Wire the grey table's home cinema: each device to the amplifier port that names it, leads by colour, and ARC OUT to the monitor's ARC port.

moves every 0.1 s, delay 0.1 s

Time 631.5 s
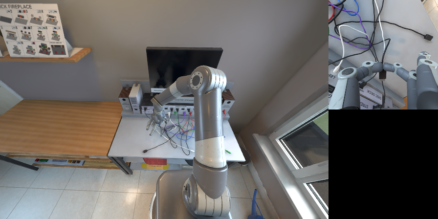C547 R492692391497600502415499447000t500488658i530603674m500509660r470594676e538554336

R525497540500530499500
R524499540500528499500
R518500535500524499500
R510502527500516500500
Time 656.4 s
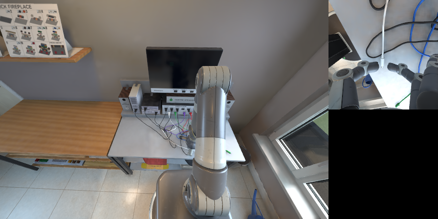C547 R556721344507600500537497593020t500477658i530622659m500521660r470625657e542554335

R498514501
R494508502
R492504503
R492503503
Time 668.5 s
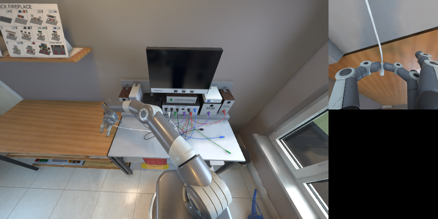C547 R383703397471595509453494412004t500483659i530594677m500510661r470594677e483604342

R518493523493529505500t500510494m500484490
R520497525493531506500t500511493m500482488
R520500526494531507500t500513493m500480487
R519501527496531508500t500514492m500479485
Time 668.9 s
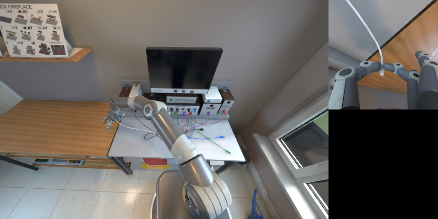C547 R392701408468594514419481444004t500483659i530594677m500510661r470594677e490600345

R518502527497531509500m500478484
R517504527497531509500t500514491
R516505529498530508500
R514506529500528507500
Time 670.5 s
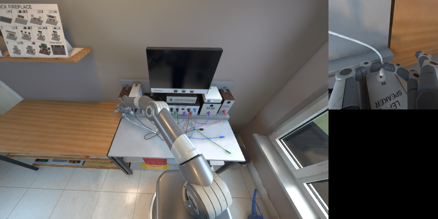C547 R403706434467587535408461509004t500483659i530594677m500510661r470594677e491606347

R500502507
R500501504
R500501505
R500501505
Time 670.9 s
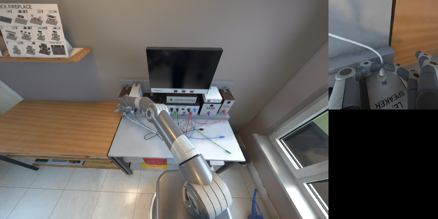C547 R402707437466588535408461509003t500483659i530594677m500510661r470594677e490610347

R500500506
hold
hold
hold
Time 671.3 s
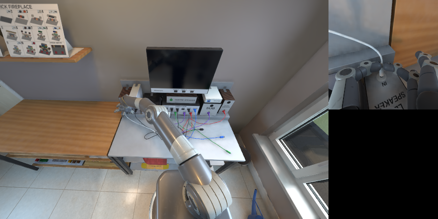C547 R402707437467588535408461509003t500483659i530594677m500509661r470594677e490611347

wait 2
Rm500480487
R502497504t500512493m500482489
R503495503t500511493m500484490
R505492503t500510494m500485491
R506491504m500486491
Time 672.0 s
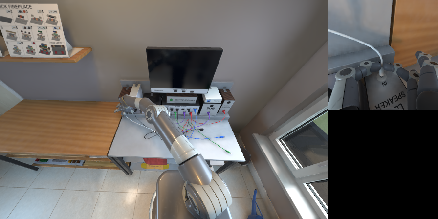C547 R403707437466588535408461509003t500483659i530594677m500509661r470594677e491609347

R505491504t500509495m500487492
R503494504
hold
hold
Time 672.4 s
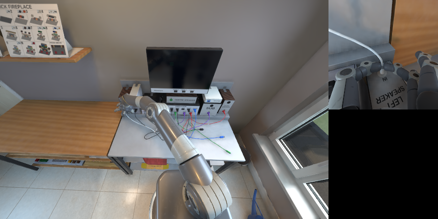C547 R404704437466588535408461509003t500484658i530594677m500509661r470594677e491608348

R502498504t500510495i500502499m500485491r500502499
Rt500515491i500503498m500477484r500504498
Rt500517489i500502499m500474481r500502499
R503498505
R503497508t500517489i500499501m500473481r500499501
R504497511i500498501
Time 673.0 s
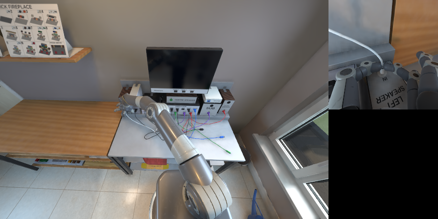C547 R404704438466588535408461509002t500484658i530597675m500509661r470596675e491608348

R505497514
R505497515
R506496516
R508494518
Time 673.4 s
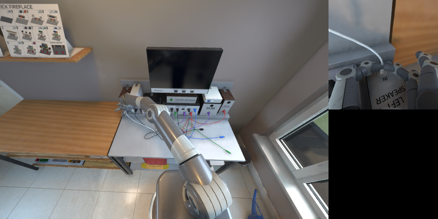C546 R404705439466588534408462509002t500484658i530595676m500509661r470596676e491612348

R508494519
R508494519502501500500
hold
R509493518
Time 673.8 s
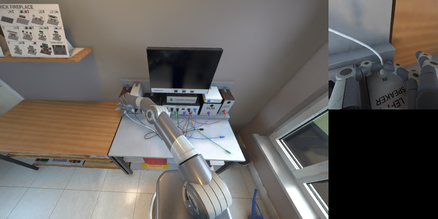C546 R404705440467588534408462509002t500484658i530595676m500509661r470596676e490612348

hold
hold
R507495514t500517489
R505497509501500500500t500513492i500508496m500481486r500507496
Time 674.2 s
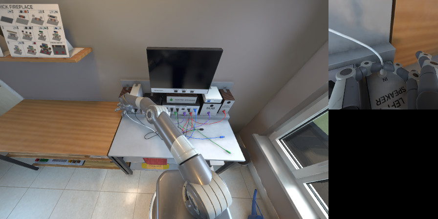C546 R404705440467588534408462509002t500484658i530595676m500509661r470596676e491612348

R503498505499500500500t500504497i500519489m500496495r500517490
R501500502t500497499i500523486m500506498r500523485
R501500502t500496500i500519487m500508499r500520487
R501497501i500514490m500508500r500514490
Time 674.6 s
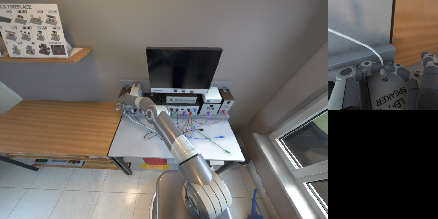C547 R403705438467588533408462510005t500484657i530614666m500512659r470613666e490611347

R502491495t500496501i500509493m500506501r500508493
R504482488t500496500m500505500
R510478481500501500500t500496500m500503500r500502498
R517479475499503499500r500505496e518452498
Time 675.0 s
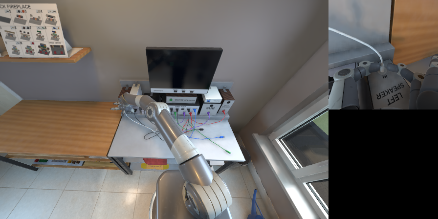C547 R405700435467588534408461510017t500479658i530625657m500520660r470621661e494599347

R528483473498505499500r500505496
R541489474498507499500
R550494476498508498500
R551496476498509498500
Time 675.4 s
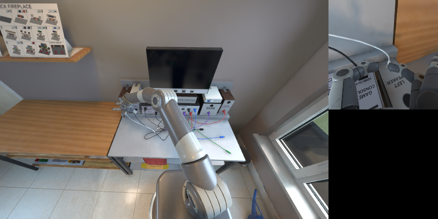C547 R419694424470589535409462518020t500477658i530625657m500521660r470624657e503576343

R550497478498509498500
R550498478498509498500
R551499479498510498500
R550499479497510498500
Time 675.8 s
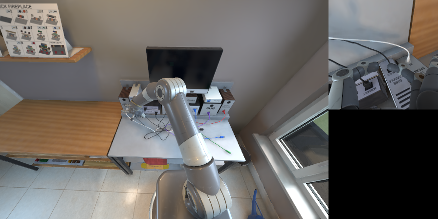C547 R442692413477590537412464531021t500477658i530625657m500521660r470624658e507560335

R550500479497511498500
R551500480498511498500
R551500480497511498500
R550501480497512498500
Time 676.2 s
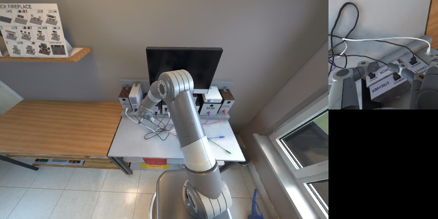C547 R464692404485591538418467546021t500477658i530625657m500521660r470624658e510550327

R551502481497512498500
R549501481497512498500
R551501482497513498500
R551501482497513499500
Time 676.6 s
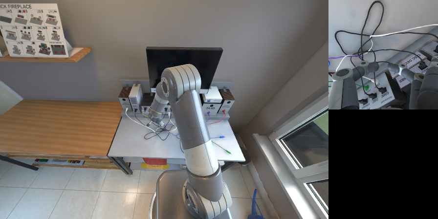C547 R487692395493593536427471562021t500477658i530625657m500521660r470624658e513544321

R550501481497513499500
R551502481497514499500
R551502482497514499500
R551502483497514499500
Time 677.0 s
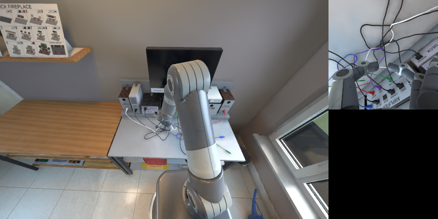C547 R510693386501594533442474577021t500477658i530625657m500521660r470624658e518540318

R551502482496515499500
R551502482496515499500
R551502482497515500500
R551503482497515500500
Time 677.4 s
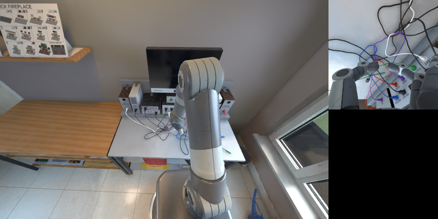C547 R533694378508596527461478589021t500477658i530625657m500521660r470624658e527538317

R551503482497515500500
R551502483497515501500
R551502483496516501500
R552503483496516501500
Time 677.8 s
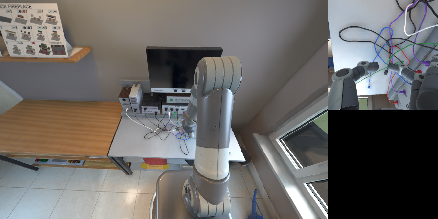C547 R555695369512597520483482597021t500477658i530625657m500521660r470624658e541537317

R551503483497516501500
R552503482497516501500
R551503483497516501500e538504495
R552504483497516502500e539505494
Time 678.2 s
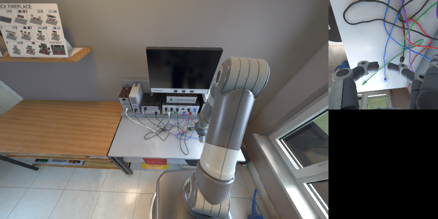C547 R578697361514598512508487599021t500477658i530625657m500521660r470624658e557539315

R552504483498516502500e537506493
R551504483498516502500
R552505483498517502500
R552505484498517502500
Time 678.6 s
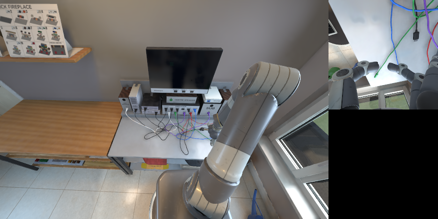C547 R601699353513599505533491594021t500477658i530625657m500521660r470624658e573542311

R551505484498516502500
R548506484499516503500
R539508487499515502500
R528510491499513502500
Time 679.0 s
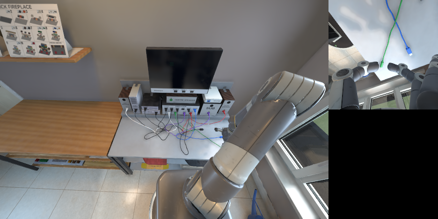C547 R623702346509600500556495582021t500477658i530625657m500521660r470624658e587548307

R514511496499509501500
R504511498
R500508500
hold
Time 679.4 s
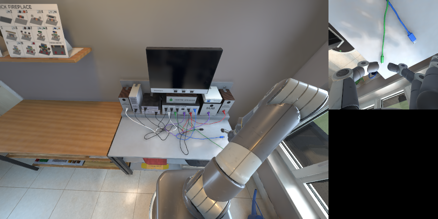C547 R628706343507600497565497576021t500477658i530625657m500521660r470624658e591552309

hold
hold
hold
R502511499
R503522497
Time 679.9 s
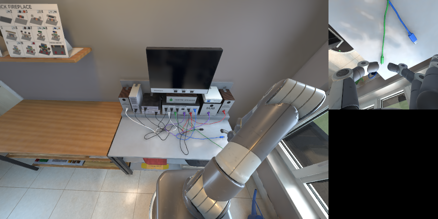C547 R629707344508600498565497576021t500477658i530625657m500521660r470624658e591553310

R504529496
R505530497
R503526498
R501520499
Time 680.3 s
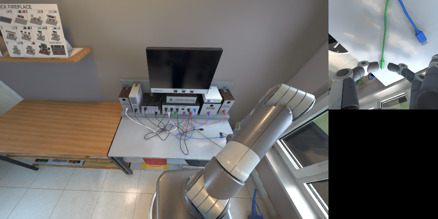C547 R630720342507600497565497576021t500477658i530625657m500521660r470624658e597562315

R500514499
R500510499
R500505500
hold
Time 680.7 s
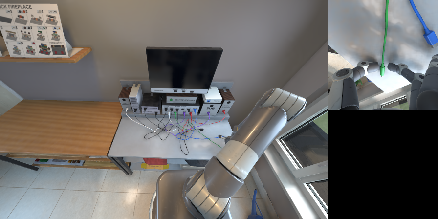C547 R630726342507600497565497576021t500477658i530625657m500521660r470624658e598566317

hold
Rt500505500m500496500
Rm500495500
Rt500505500
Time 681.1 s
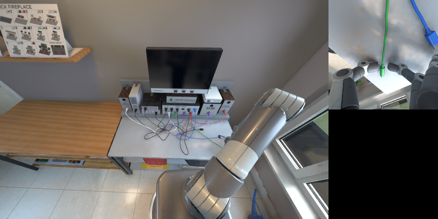C547 R630726342507600498565497576018t500479658i530625657m500519660r470624658e598566317

Rt500504500m500495500
Rt500503500m500495500
Rt500503500m500495500
Rt500504500m500495500
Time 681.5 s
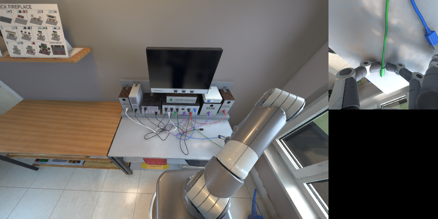C547 R630726342507600498565497576006t500484658i530625657m500513660r470624658e598566317

Rt500504500m500495500
Rt500504500m500495500
Rt500502498i500498501m500495497r500499500
Rt500502497i500495504m500494496r500497503
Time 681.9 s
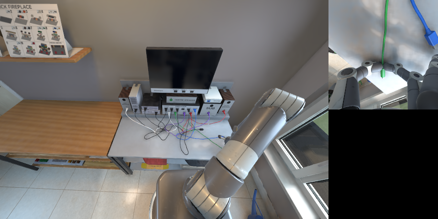C547 R630726342507600498565497576000t500486659i530625657m500510661r470623658e598566317

Rt500501498i500495504m500497497r500497503
Rt500504498i500493506m500494497r500499501
Rt500505498i500493505r500498501
Ri500493505m500493497r500498501
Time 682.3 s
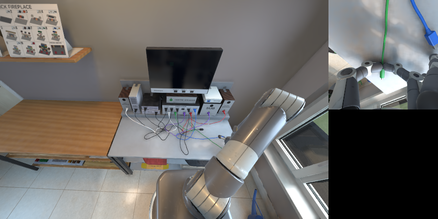C547 R630726342507600498565497576000t500486657i530618662m500509660r470619662e598566317

Rt500505498i500495504m500492496
Rt500505497i500496503m500491495r500495504
Rt500506497i500495503m500490494r500493505
Ri500496502r500493505
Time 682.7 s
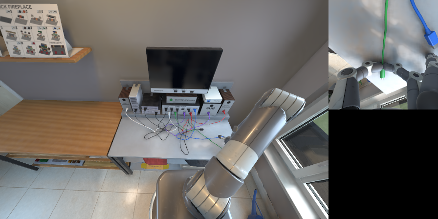C547 R631726342508600498565497576000t500486658i530614666m500509660r470616664e598566317

Rt500507496i500495503m500489493
R500495500i500495503m500488493r500496502
R500488499t500507496i500495504m500487492r500496502
R504481496t500508495i500495503r500496502
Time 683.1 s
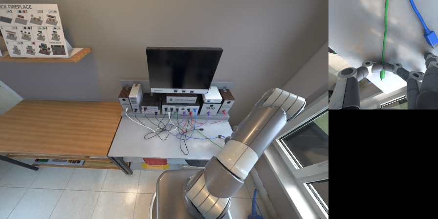C547 R631724342508600498565497576000t500487658i530609668m500509660r470609669e597564315

R509476492
R516478486499501501500t500509495i500496502m500485491r500497502
R523481481
R525482479499500501500t500510494i500497502m500484490r500496502
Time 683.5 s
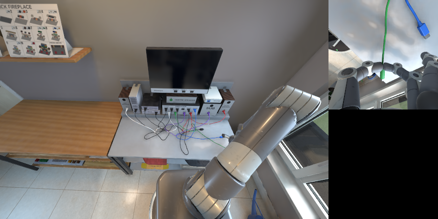C547 R636715337507600497565498576000t500487657i530605671m500508660r470605671e598557307

R523481478499499501500
R515477478499497501500t500511494i500496502m500482489r500496502
R504472479499494501500
R486469485499491501500t500512493i500496502m500481488r500497502
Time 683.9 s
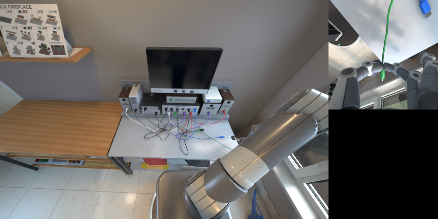C547 R644705327506600496563499578000t500487658i530601673m500508660r470601673e598551296

R471468491499488500500i500497502m500480487r500497502
R463469495499486500500t500513492i500496502m500479486r500496502e471471482
R460471498499484501500
R457476500500483501500
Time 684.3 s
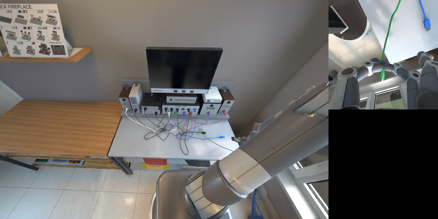C547 R631691324507600497546500589000t500487658i530598675m500508661r470598675e586538288

R453480505500480501500i500498501r500498501
R450483509499478501500
R449487511499476501500
R449489513500475501500
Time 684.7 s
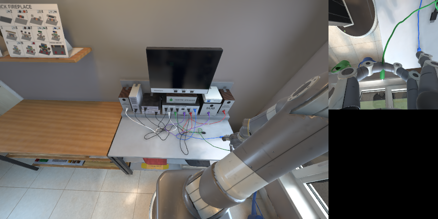C547 R610682327507600499516500599000t500487658i530595676m500508661r470595676e572530284

R449489513500475501500
R448489513500475501500
R448490514500475501500
R448490514500475501500
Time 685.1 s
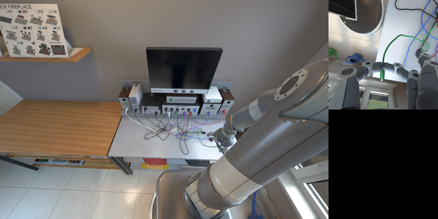C547 R587677332507600501477500597000t500488658i530595676m500508661r470595676e559525282

R448489514500474501500
R448489513500474501500
R448490514500475501500
R448490514500475501500
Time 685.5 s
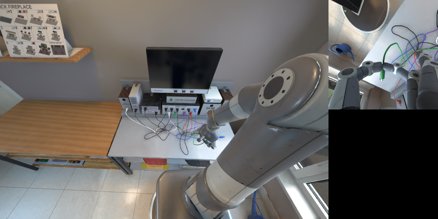C547 R562672339507600504437501578000t500488658i530595676m500508661r470595676e549523279

R449489515500476502500
R456485521500478502500
R463482528500481501500
R471487539500485501500e516506520
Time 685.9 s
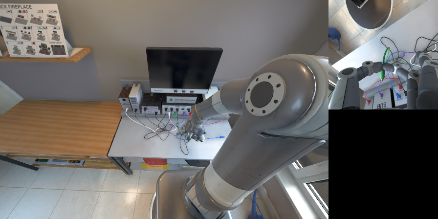C547 R544666346505600505417501555000t500488658i530595676m500508661r470595676e544522279

R476494548501489501500
R480499552501490501500
R479501551501490501500
R479503550501490500500
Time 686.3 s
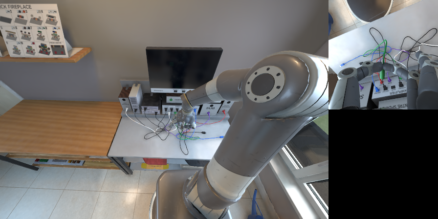C547 R534664367503600506408501539000t500488658i530595676m500508661r470595676e555529296

R480504550501490500500
R481505551501490500500
R481505551502490500500
R481506550502490501500
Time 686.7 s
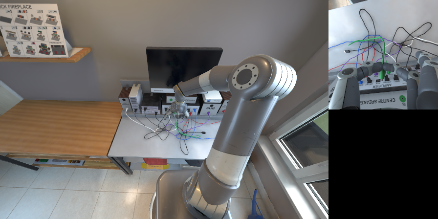C547 R525666390502600507403501524000t500487658i530595676m500508661r470595676e558539315

R482507550501491500500
R484508549501491500500e497530536
R485508546502492500500e497530532
R491507537502494500500e496524524
